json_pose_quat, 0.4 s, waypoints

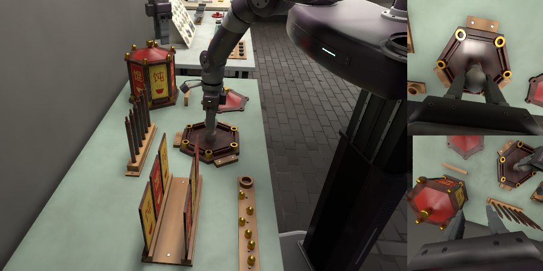R 452 -449 313, 1 0 -100, -24 97 0, 49. L 320 -230 91, 0 0 -100, -30 -95 0, 44. Base. Camera 510 582 646, -16 -79 -59, -98 19 1
{"right": {"position": [0.452, -0.449, 0.313], "rotation": [0.003, -0.123, 0.992, -0.001], "gripper": 0.049}, "left": {"position": [0.320, -0.230, 0.091], "rotation": [0.000, 0.989, -0.150, 0.001], "gripper": 0.044}, "base": [0.000, 0.000, 0.000]}

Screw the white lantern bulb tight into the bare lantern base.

{"right": {"position": [0.453, -0.449, 0.313]}, "left": {"position": [0.320, -0.230, 0.090], "rotation": [0.000, 0.988, -0.156, -0.001], "gripper": 0.059}}
